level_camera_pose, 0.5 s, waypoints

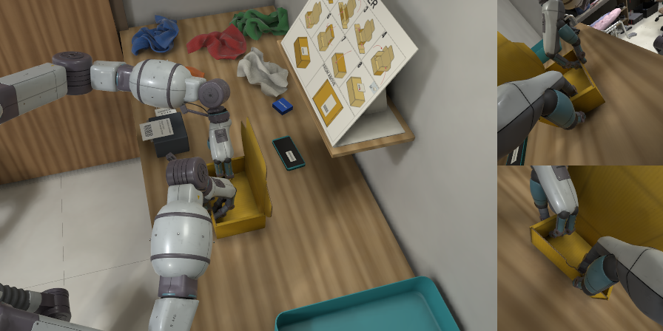R -108 1194 792, -19 98 -10, 86 22 46, 0, tips 25 47 153, 29 66 153, 6 62 152. L -92 1217 963, 0 100 0, -28 0 96, 6, tips 21 -51 152, 30 -76 153, 6 -78 153. Base. Camera 1239, 0 78 63, 100 0 0
R473799448481598490586522546000t500500500i500500500m500500500 L477804491500600500472500596006t500500500i500500500m500500500 B500500500

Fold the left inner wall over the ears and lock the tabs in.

R473798448480597490586522546000t500498499i500502500m500502500 L477804491500600500472500596010t500502500i500498500m500498500
